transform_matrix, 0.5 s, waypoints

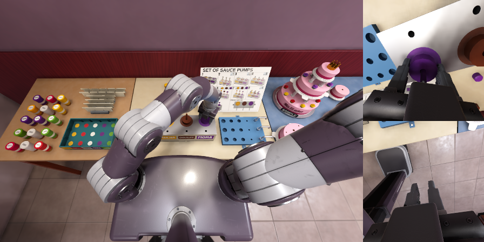R 139 -414 317, 0 0 -100, 0 -100 0, 21. L 415 -142 135, -1 0 -100, 49 87 0, 54. Base. Head 0 62. Camera 6 -3 881, 47 0 -88, 0 -100 0
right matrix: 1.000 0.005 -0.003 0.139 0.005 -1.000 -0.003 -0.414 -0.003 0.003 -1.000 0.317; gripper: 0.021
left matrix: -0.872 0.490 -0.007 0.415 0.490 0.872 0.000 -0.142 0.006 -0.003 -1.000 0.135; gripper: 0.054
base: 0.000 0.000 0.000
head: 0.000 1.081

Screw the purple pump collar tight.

right matrix: 1.000 0.005 -0.003 0.139 0.005 -1.000 -0.004 -0.414 -0.003 0.004 -1.000 0.317
left matrix: -0.886 0.463 -0.008 0.415 0.463 0.886 0.001 -0.142 0.008 -0.003 -1.000 0.135; gripper: 0.065
